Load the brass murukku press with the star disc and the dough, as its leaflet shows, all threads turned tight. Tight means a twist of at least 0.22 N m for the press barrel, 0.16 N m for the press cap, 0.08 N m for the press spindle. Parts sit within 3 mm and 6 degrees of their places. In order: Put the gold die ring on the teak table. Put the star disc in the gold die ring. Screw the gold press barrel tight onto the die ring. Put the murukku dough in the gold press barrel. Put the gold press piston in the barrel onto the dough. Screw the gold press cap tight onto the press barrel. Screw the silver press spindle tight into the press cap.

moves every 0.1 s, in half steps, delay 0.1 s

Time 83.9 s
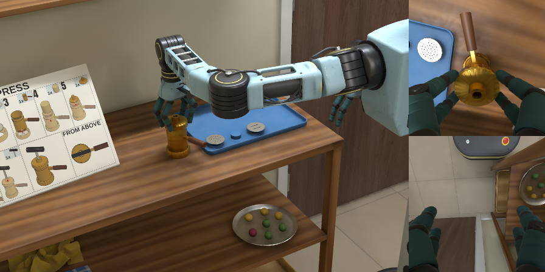C531 R609744678500600500408500461112t519434631i519566631m481566631r481434631e675716649 L469711624500600500418500443051t519533630i519466631m481466631r481535631e506657556

L504508498498652499500i501538486m501539485r501460485
L504508498498658499500i501538486m501539485r501460485
L504508498499658502500i501538486m501539485r501460485
L504508498499658502500t499475494i501538486m501539485r501460485
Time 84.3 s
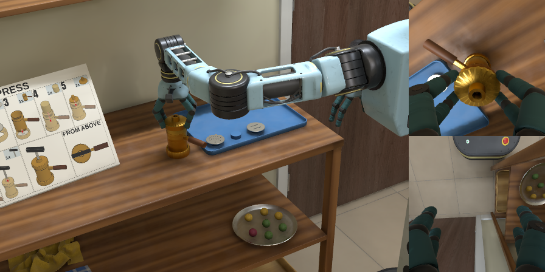C531 R609744678500600500408500461112t519434631i519566631m481566631r481434631e674716649 L469711624500600500402500521051t519534630i519466631m481466631r481535631e506658556

L504508498499658502500i501538486m501539485r501460485
L503508500498658499500i501538486m501539485r501460485
L503508500498658499500i501538486m501539485r501460485
L503508500498658499500i502538486m501539485r501460485
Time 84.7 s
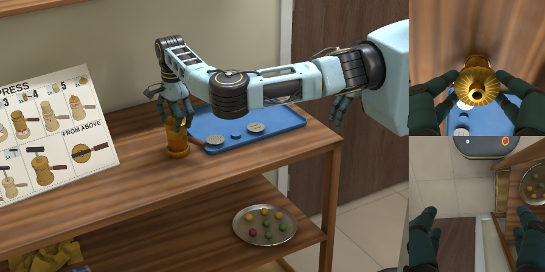C531 R609744678500600500408500461112t519434631i519566631m481566631r481434631e674716649 L469711624500600500452500588051t519534630i519466631m481466631r481535631e506658557

L504508498500658500500i502538486m501539485r501460485
L504508498500660500500i502538486m502539485r502460485
L504508498500660500500i502538486m502539485r502460485
L504508498500658500500i502538486m502539485r502460485
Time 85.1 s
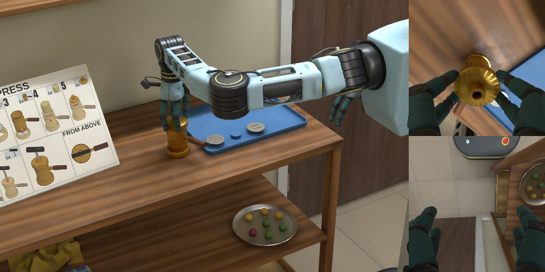C531 R609744678500600500408500461112t519434631i519566631m481566631r481434631e674716649 L469711624500600500536500593051t519534630i519466631m481466631r481534631e506658557

L506508499500658500500i502538486m502539485r502460485
L506508499497658500500i502538486m502539485r502460485
L506508499497658500500i502539486m502539485r502460485
L504508498498658499500i502539486m502539485r502460485
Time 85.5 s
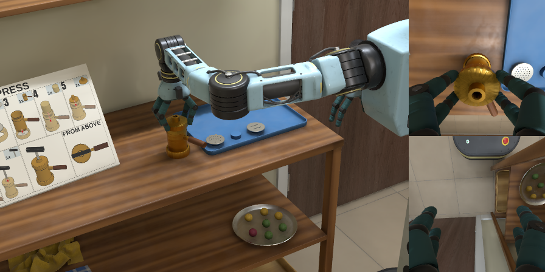C531 R609744678500600500408500461112t519434631i519566631m481566631r481434631e674716649 L469711624500600500594500534051t519533630i519466631m481466631r481534631e506658557

L504508498498658499500i502539486m502540484r502460485
L504508498498658499500i502539486m502540484r502460485
L504506498500644500500t499484497i501527493m501527492r501473492
L504500498500602500500t500496499i500506499m500507499r500493499
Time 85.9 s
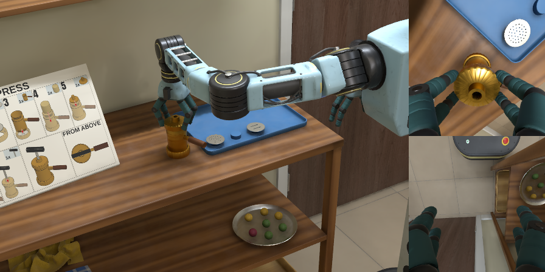C531 R609744678500600500408500461112t519434631i519566631m481566631r481434631e674716649 L469711624500600500587500451051t519533630i519466631m481466631r481534631e506658557

L504496498500542500500t500502500i500498500m500499500r500502500
L504498498500468500500t500504500i500497500m500497500r500504500
L504500498500408500500t500506500i500494500m500495500r500506500
L504502498500370500500t500506500i500494500m500495500r500506500
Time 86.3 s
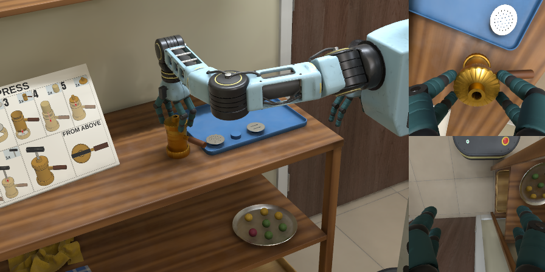C531 R609744678500600500408500461112t519434631i519566631m481566631r481434631e674716649 L469711624500600500576500436057t519537630i519463631m481462631r481537631e506658556

L503500497500354500500i500496500m500496500r500503500
L501500498500350500500t500501500m500498500e499496502
L501498498500348500500
L503498500502346501500t499500501
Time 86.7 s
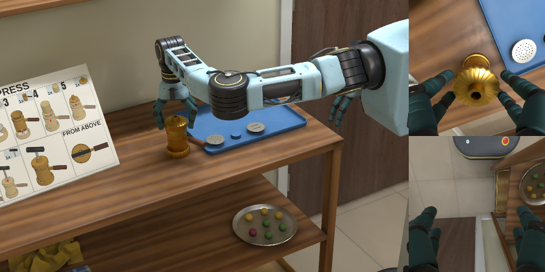C531 R609744678500600500408500461112t519434631i519566631m481566631r481434631e675716649 L469712624500600500600500508066t519541630i519459631m481459631r481541631e506658556

L503498500500346503500
L504498498499346502500
L504498498500346500500
L503498500502346501500
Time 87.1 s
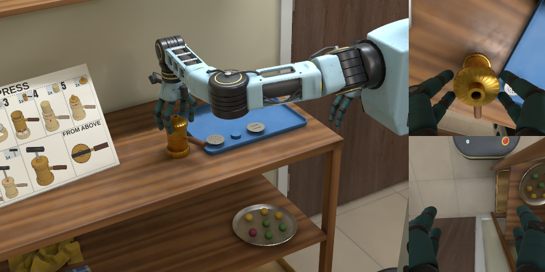C531 R609744678500600500408500461112t519434631i519566631m481566631r481434631e675715649 L469712624500600499560500580067t518541631i519459631m481459631r481541631e506658557

L501498498502346501500
L501498498502348501500
L501498498500348500500
L503498500500348500500
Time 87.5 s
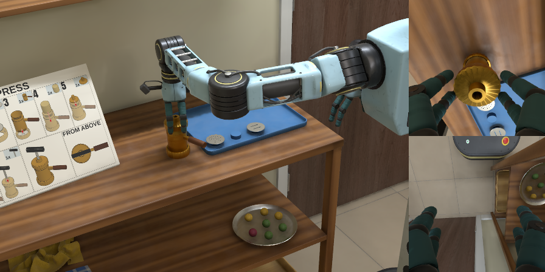C531 R609744678500600500408500461112t519434631i519566631m481566631r481434631e675715649 L469712624500600500480500598067t518541631i519459631m481459631r481541631e506658556

L503498500500346500500
L504498498500346500500
L504498498500346500500
L504498498500346500500
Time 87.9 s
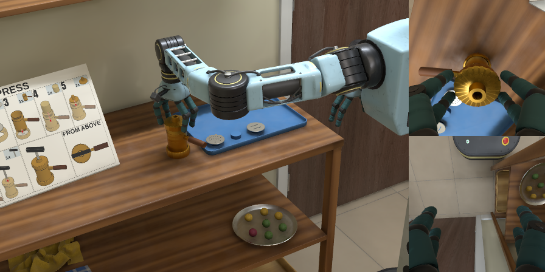C531 R609744678500600500408500461112t519434631i519566631m481566631r481434631e675715649 L469712624500600500413500550067t518541631i519459631m481459631r481541631e506658557

L503498500500346500500
L501498498500346500500
L501498498500348500500
L501498498502348501500
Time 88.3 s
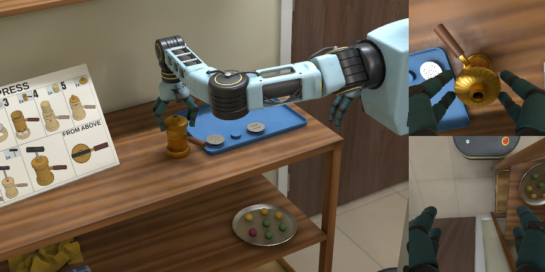C531 R609744678500600500408500461112t519434631i519566631m481566631r481434631e675715649 L469712624500600500405500468067t518541631i519459631m481459631r481541631e506658557

L503498500502348501500
L503498500500346500500
L504498498500356500500
L503500497500388500500
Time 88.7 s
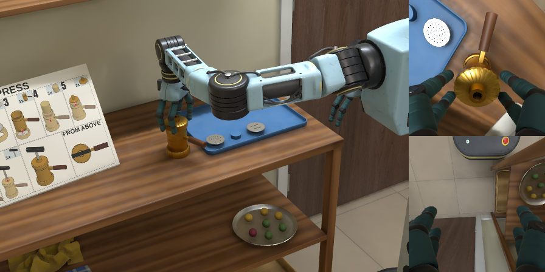C531 R609744678500600500408500461112t519434631i519566631m481566631r481434631e675715649 L469712624500600500461500408067t518541631i519459631m481459631r481541631e506658556

L503498497500424500500t500492500i500508500m500509500r500491500
L501498498500454500500t500488500i500512500m500512500r500488500
L503498500500472500500
L503498500500484500500t500498499i500507499
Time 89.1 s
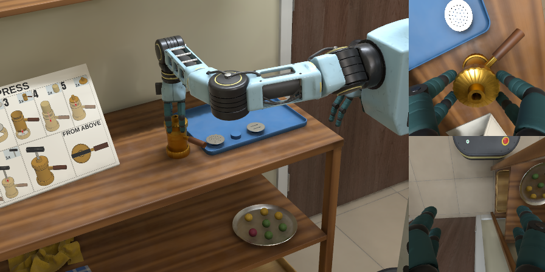C531 R609744678500600500408500461112t519434631i519566631m481566631r481434631e675715649 L469712624500600500503500400055t518535632i519464631m481463631r481536631e506658556

Lt500488497i500523495m500524495r500477495
Lt500477493i500537487m500538487r500463487
Lt500474493i500540486m500541485r500459485
Li500539486
Lt500476493
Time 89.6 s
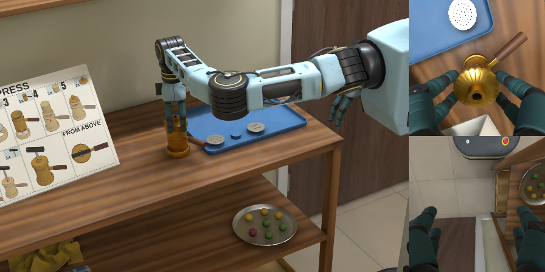C531 R609744678500600500408500461112t519434631i519566631m481566631r481434631e675715649 L469712624500600500508500400051t519533631i519466631m481465631r481534631e506658557

L503498500500504500500
L503504500500514500500
L503508500500536500500
L503508500500576500500
L503508500500612500500
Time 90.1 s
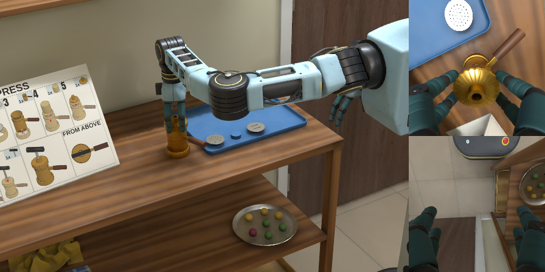C531 R609744678500600500408500461112t519434631i519566631m481566631r481434631e675715649 L469712624500600500497500400051t519533630i519466631m481465631r481534631e506658557

L503508500498638499500
L503508500498650499500
L503508500497654500500
L503508500500656500500
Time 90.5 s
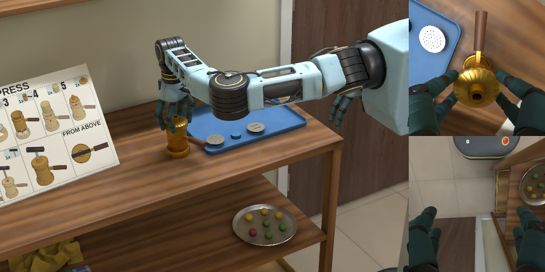C531 R609744678500600500408500461112t519434631i519566631m481566631r481434631e675715649 L469712624500600500431500427051t519533630i519466631m481466631r481534631e506659557

L503508500498656499500
L503508500498656499500
L504508501497656500500
L506508499499658502500
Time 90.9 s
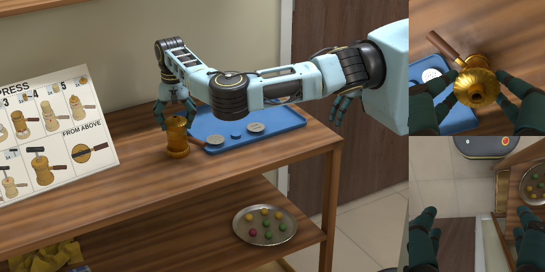C531 R609744678500600500408500461112t519434631i519566631m481566631r481434631e674715649 L469712624500600500400500503051t519533630i519466631m481466631r481534631e506659557

L506508499499658502500
L506508499498658499500
L506508499498656499500
L506508499498656499500
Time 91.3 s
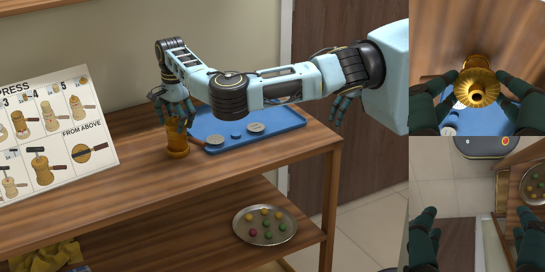C531 R609744678500600500408500461112t519434631i519566631m481566631r481434631e675715649 L469712624500600500437500578051t519533630i519466631m481466631r481534631e506659557

L506508499500656500500
L506508499500656500500
L506508499499656502500
L506508499499656502500
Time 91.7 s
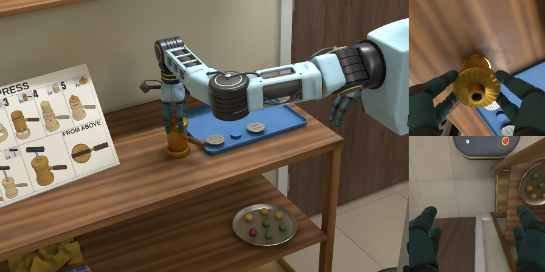C531 R609744678500600500408500461112t519434631i519566631m481566631r481434631e675715649 L469712624500600500517500599051t519533630i519466631m481466631r481534631e506659557

L504508498497658500500
L504508498498658499500
L505508497498656499500
L505508497498656499500
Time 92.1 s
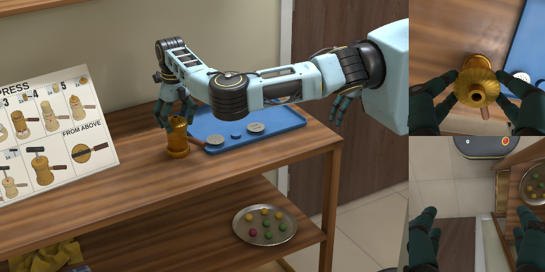C531 R609744678500600500408500461112t519434631i519566631m481566631r481434631e675715649 L469712624500600500586500552051t519533630i519466631m481466631r481534631e506659557

L505508497498656499500
L504506498498656499500
L504506498498656499500
L503504497500642500500t499485497i501527493m501527493r501473493
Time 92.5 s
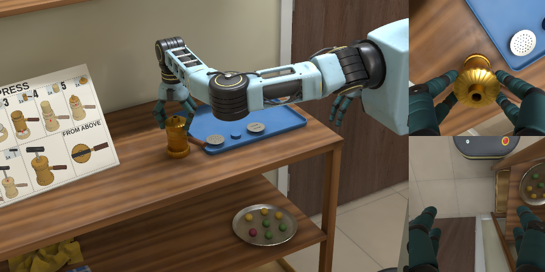C531 R609744678500600500408500461112t519434631i519566631m481566631r481434631e675715649 L469713624500600500595500470051t519533630i519466631m481466631r481534631e506659557

L503498497500600500500t500496499i500506499m500507499r500493499
L503492497500542500500t500501500i500498500m500498500r500501500
L503494497500470500500t500503500i500497500m500497500r500503500
L504496498500412500500t500506500i500495500m500495500r500506500
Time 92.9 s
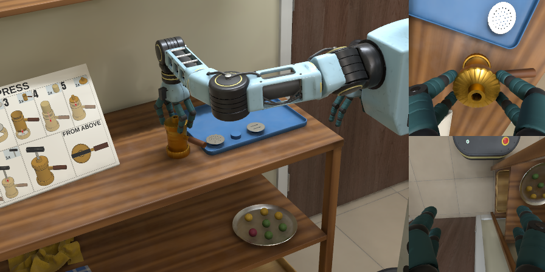C531 R609745678500600500408500461112t519434631i519566631m481566631r481434631e675715649 L469712624500600500570500428055t519535630i519464631m481463631r481536631e506659557

L504496498500376500500t500506500i500495500m500495500r500506500
L503498500500360500500t500505501i500495500m500495500r500504500
L503498500502356501500t500502501i500498500m500498500
L503500500502354501500
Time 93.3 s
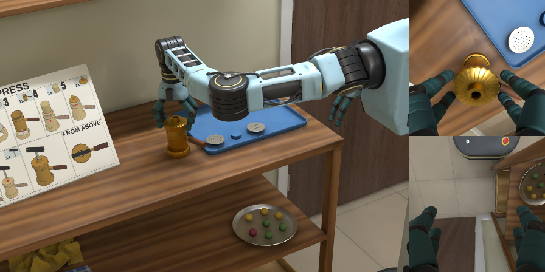C531 R609744678500600500408500461112t519434631i519566631m481566631r481434631e675715649 L469712624500600500599500485067t519542631i519459631m481458631r481541631e506659557

L503498500502354501500m500501500
L504498498500352500500
L503498497500352500500
L501498498500352500500e498494499
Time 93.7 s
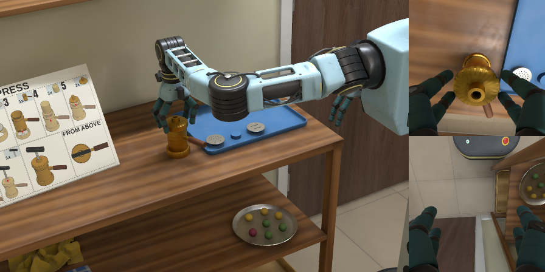C531 R609744678500600500408500461112t519434631i519566631m481566631r481434631e675715649 L469712624500600500579500561067t519541631i519458631m481458631r481541631e506659557

L503498500502354501500
L503498500500354503500
L504498498499352502500
L503498497500352500500
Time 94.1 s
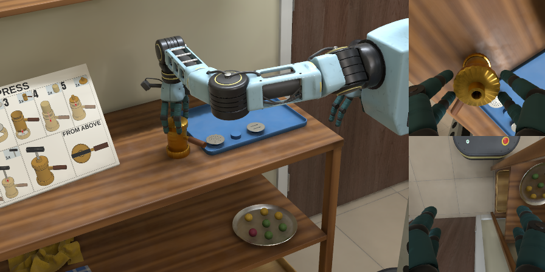C531 R609744678500600500408500461112t519434631i519566631m481566631r481434631e675715649 L469712624500600500510500599067t519541631i519458631m481459631r481541631e506658556

L501498498500352500500
L501498498502364501500
L503500500500394500500
L504498498500426500500t500492500i500509500m500509500r500491500
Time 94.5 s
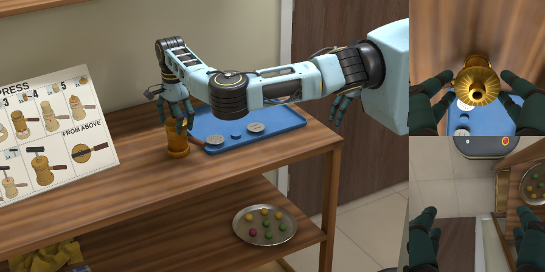C531 R609744678500600500408500461112t519434631i519566631m481566631r481434631e675715649 L469712624500600500437500578067t519541631i519458631m481459631r481541631e506658557

L504498498500454500500t500488500i500512500m500512500r500488500
L503498500500470500500t500499500i500503500m500502500r500497500
Lt500492498i500513498m500513498r500486498
Lt499481496i500529493m500529493r500471493
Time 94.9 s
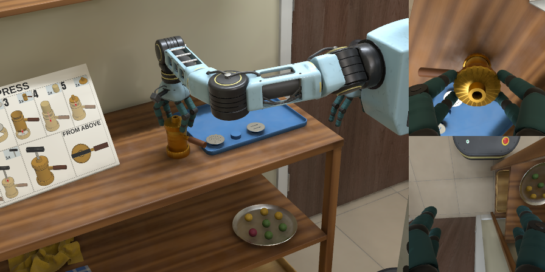C531 R609744678500600500408500461112t519434631i519566631m481566631r481434631e675715649 L469712624500600500418500558057t519537631i519464631m481464631r481536631e506658557

Lt499472492i500540486m500541485r500459485
Lm500539486r500461486
Lt500474493
hold
L503500497502504501500
L503508497502514501500
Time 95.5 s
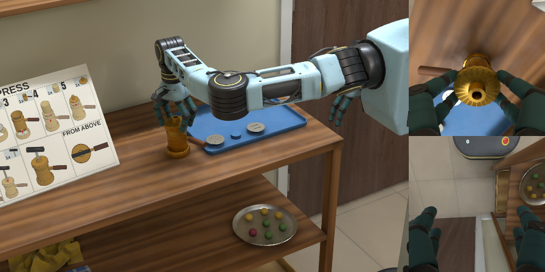C531 R609744678500600500408500461112t519434631i519566631m481566631r481434631e675715649 L469712624500600500417501556053t519535630i519466631m481466631r481534631e506659557

L503516497500536500500
L503516497499578502500
L503516497499616502500
L501516498499644502500
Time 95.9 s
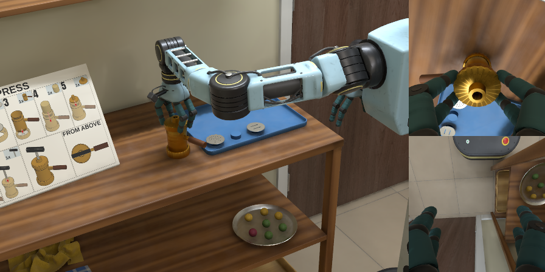C531 R609744678500600500408500461112t519434631i519566631m481566631r481434631e675715649 L469712624500600500434500575052t520535630i519466631m481467631r481534631e506659557

L501516498498656499500
L501516498498660499500
L503516500498662499500
L503516500500662500500
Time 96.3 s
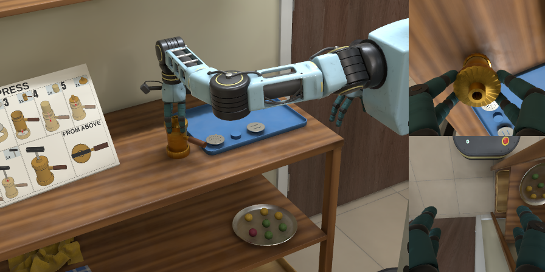C531 R609744678500600500408500461112t519434631i519566631m481566631r481434631e674715649 L469713624500600500511500599052t520535630i519466631m481467631r481534631e506659557

L503516500500662500500
L503514500498662499500
L503514500498654499500
L503514500498628499500
